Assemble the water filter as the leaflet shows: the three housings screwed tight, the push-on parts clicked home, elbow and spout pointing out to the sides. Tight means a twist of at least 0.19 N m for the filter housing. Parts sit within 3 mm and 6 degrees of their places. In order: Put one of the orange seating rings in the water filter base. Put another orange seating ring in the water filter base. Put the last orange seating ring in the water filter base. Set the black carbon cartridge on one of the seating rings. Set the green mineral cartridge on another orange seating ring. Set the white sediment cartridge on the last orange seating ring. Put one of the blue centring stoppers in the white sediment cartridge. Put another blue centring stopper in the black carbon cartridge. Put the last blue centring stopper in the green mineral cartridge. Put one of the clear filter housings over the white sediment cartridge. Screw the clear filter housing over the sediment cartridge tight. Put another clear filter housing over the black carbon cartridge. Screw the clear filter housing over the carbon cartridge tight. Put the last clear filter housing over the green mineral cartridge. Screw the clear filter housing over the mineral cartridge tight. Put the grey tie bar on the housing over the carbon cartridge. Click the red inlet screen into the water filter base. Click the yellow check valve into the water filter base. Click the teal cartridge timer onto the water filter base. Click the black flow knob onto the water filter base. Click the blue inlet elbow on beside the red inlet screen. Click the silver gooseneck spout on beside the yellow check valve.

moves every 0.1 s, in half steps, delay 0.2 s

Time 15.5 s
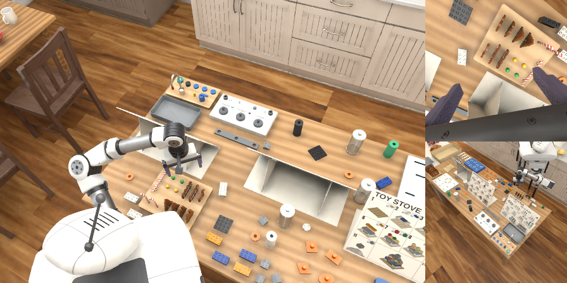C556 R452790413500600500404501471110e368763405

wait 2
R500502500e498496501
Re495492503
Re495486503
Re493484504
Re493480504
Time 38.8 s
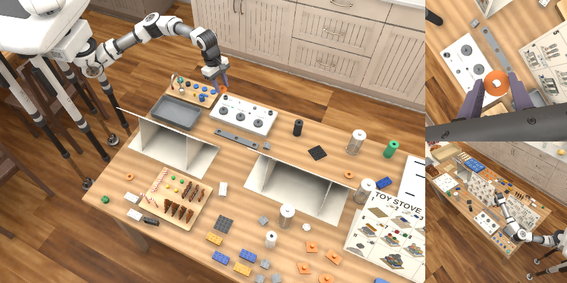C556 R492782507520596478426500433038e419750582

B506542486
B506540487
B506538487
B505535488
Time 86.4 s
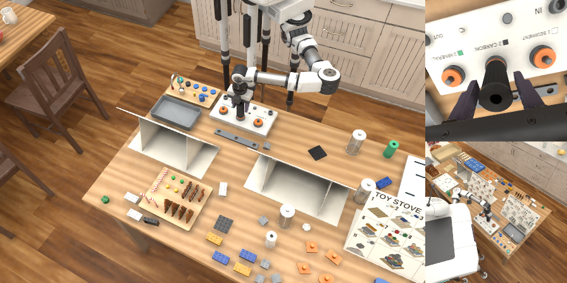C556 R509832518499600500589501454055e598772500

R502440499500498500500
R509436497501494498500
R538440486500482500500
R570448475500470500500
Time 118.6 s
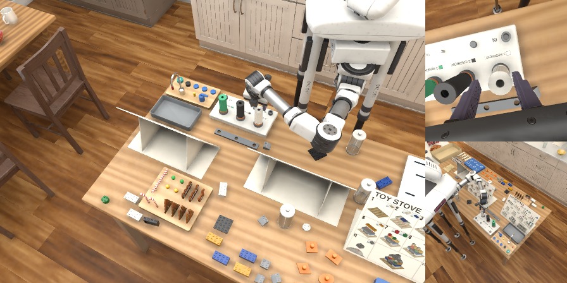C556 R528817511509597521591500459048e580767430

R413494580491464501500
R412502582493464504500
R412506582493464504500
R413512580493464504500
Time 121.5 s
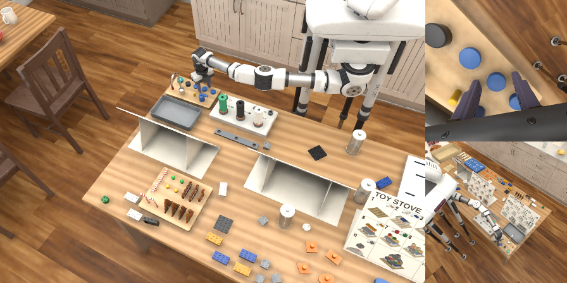C556 R463851571500600500584500554048e536781518

R500500500500500500460
R500500500500500500460
hold
R500500500500500500461
hold
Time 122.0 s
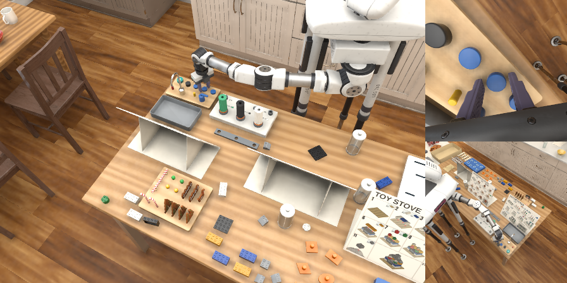C556 R463852571500600500584500554032e536781518

hold
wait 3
R500480500
R502456499500504500500
R512428489500514500500
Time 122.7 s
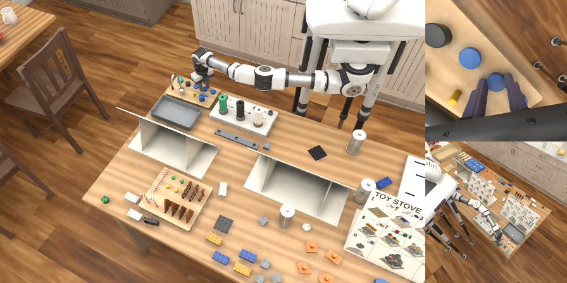C556 R463850571500600500584500554028e536780517

R524414476501522498500
R539412460501528498500
R554420447501532498500
R565432438498532499500
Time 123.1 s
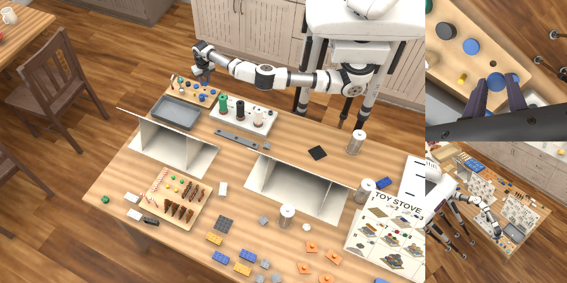C556 R468834566500600500591500541028e536770507

R570440434499532498500
R573448430499532498500
R577454427501530498500e539454399
R579460426501530498500
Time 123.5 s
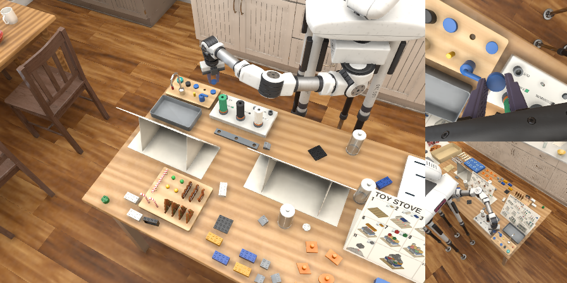C556 R480822555499600500597501522028e539762490

R580464424499532498500
R580468424499532498500
R580472422499532498500
R582476423501532498500
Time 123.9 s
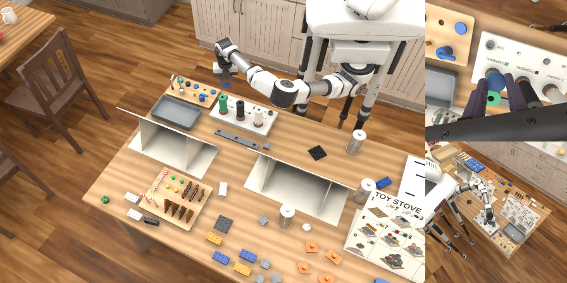C556 R496814540499600500600501500028e548753469

R582482423501532496500e562510412
R583486421499532498500e562532412
R581492420499532498500
R580502422499530498500
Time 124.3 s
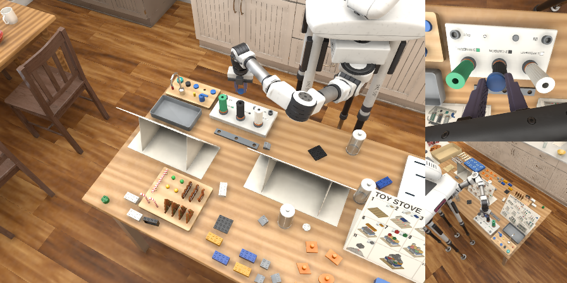C556 R513809524500600500597501477028e561751451

R574514428501528498500
R553530451501522498500
R529538473501514498500
R511528491
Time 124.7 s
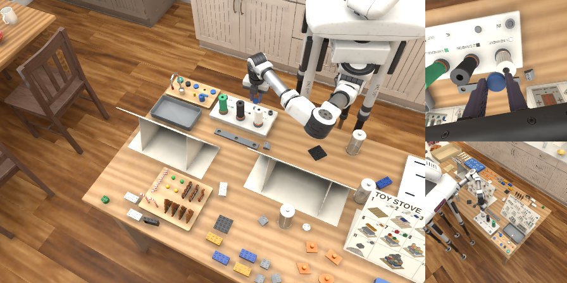C556 R529811508499600500590501456028e579758433

hold
R500502500
hold
hold
hold
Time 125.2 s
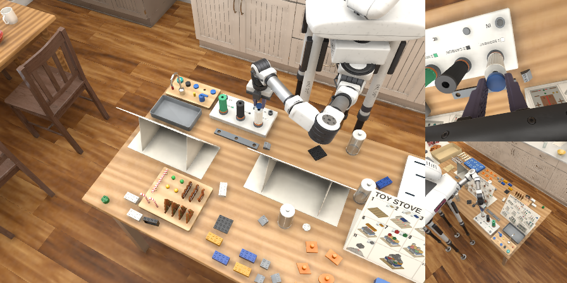C556 R531815507500600500589500454028e580760431

R498506499
R498514501
R498520501
R500522500
R500520500
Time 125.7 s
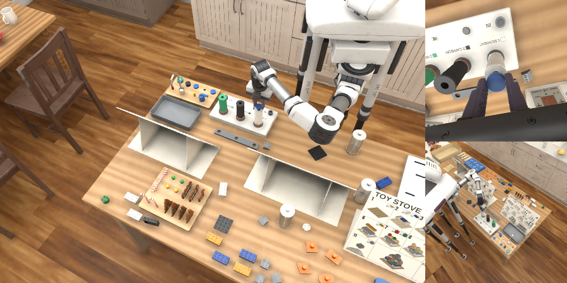C556 R530816507500600500589500454028e579760432

R500516500
R500508500
hold
hold
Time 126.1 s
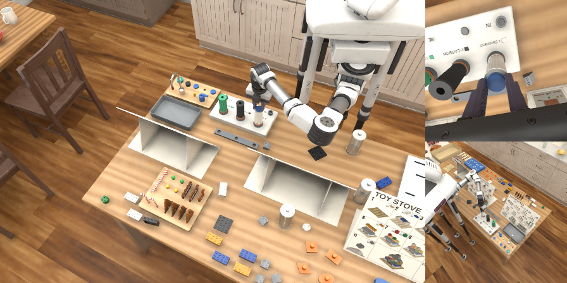C556 R530820507500600500589500454028e579762431

R500504500500502500517
hold
hold
hold
hold
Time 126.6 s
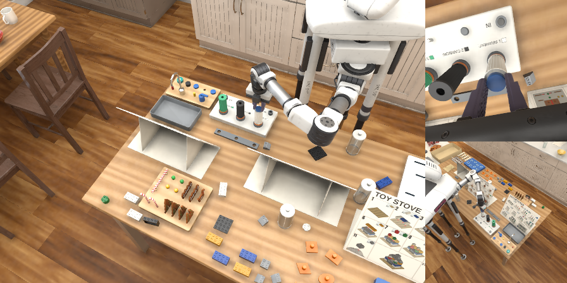C556 R530820507500600500589500453028e579762431

hold
hold
hold
R495478503501496498503
R488458513502490499500
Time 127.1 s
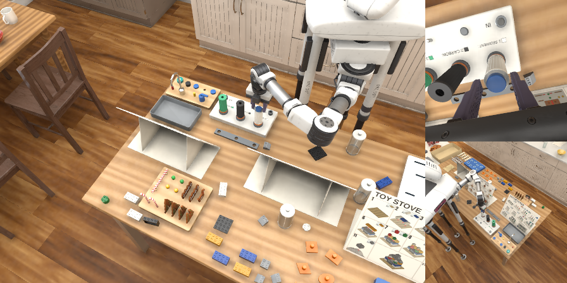C556 R530821507500600500588500453045e579762431

R462454536505478497500
R438466560509468497500
R418478576511464497500
R413488580511462499500
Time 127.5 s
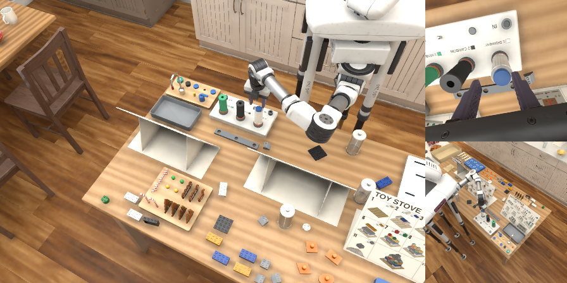C556 R527814510501600502592500460048e576759434

R412496582511462499500
R412502582513460500500
R410508581513460500500
R408510581512462502500
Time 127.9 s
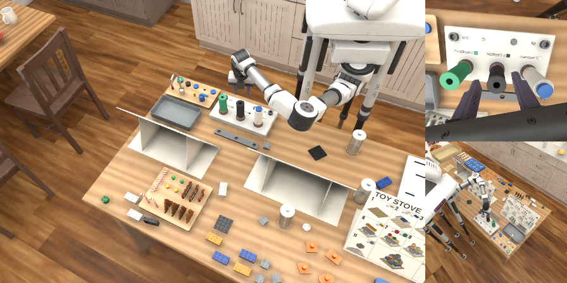C556 R507811528502599511599500489048e558759451

R410514581511462503500
R411516580513460504500
R409520579513460506500
R409524579513462506500
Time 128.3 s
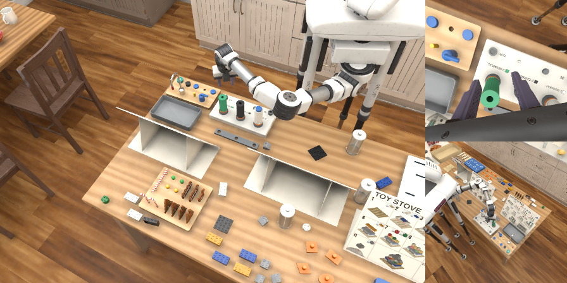C556 R491813543498598518599499514048e549761463

R412530578510462507500
R410534575510460507500
R413542574510460507500
R416550571512460510500
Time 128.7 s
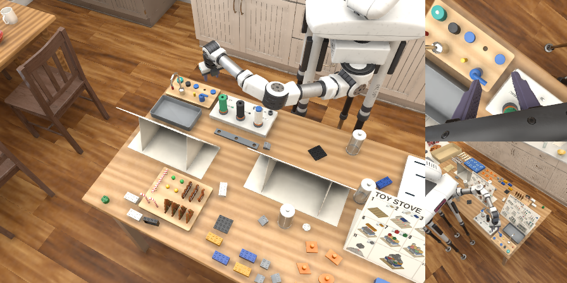C556 R471819561488596525590500543048e539766484

R425564561509462511500
R439574548507464511500
R462574528506474508500
R482562511505484506500
